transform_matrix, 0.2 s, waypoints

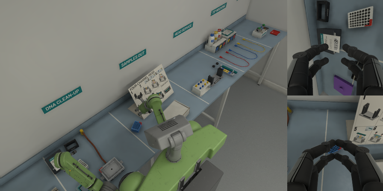R 545 -250 249, 60 1 -80, 5 -100 3, 0, tips 18 -5 146, 18 8 146, -18 5 146, -18 -8 146. L 622 347 186, 55 -1 -84, -84 0 -55, 30, tips 19 23 147, 18 -23 146, -18 -23 146, -18 23 147. Base. Camera -251 401 1429, 53 -47 -71, -69 -72 -5
right matrix: 0.799 0.053 0.600 0.545 0.057 -0.998 0.011 -0.250 0.599 0.025 -0.800 0.249; gripper: 0.000; thumb: 0.018 -0.005 0.146; index: 0.018 0.008 0.146; middle: -0.018 0.005 0.146; ring: -0.018 -0.008 0.146
left matrix: -0.009 -0.838 0.545 0.622 -1.000 0.004 -0.010 0.347 0.006 -0.545 -0.838 0.186; gripper: 0.030; thumb: 0.019 0.023 0.147; index: 0.018 -0.023 0.146; middle: -0.018 -0.023 0.146; ring: -0.018 0.023 0.147
base: 0.000 0.000 0.000

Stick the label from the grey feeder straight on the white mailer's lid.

right matrix: 0.799 0.052 0.599 0.545 0.057 -0.998 0.011 -0.250 0.598 0.025 -0.801 0.249; thumb: 0.018 -0.003 0.144; index: 0.018 0.004 0.145; middle: -0.018 0.001 0.144; ring: -0.018 -0.005 0.145
left matrix: 0.001 -0.846 0.534 0.638 -1.000 -0.001 0.002 0.368 -0.001 -0.534 -0.846 0.170; index: 0.018 -0.023 0.147
